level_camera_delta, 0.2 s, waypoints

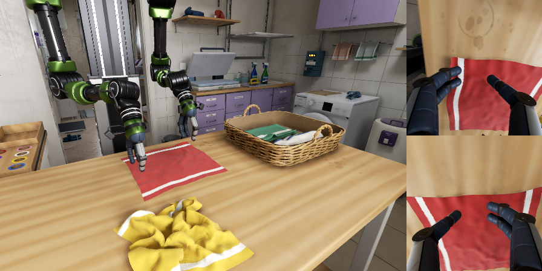R -215 337 619, -1 100 2, -55 -2 83, 46, tips 0 -32 145, 12 31 147, -12 31 146. L -59 323 833, 3 100 -5, 57 -6 -82, 46, tips 0 32 145, 12 -31 147, -12 -31 147. Base. Camera 1263, 0 36 93, 100 0 0

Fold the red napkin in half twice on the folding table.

R500500500t500500500i500500500m500500500 L509502487501500500499t500500500i500500500m500500500 B500500500
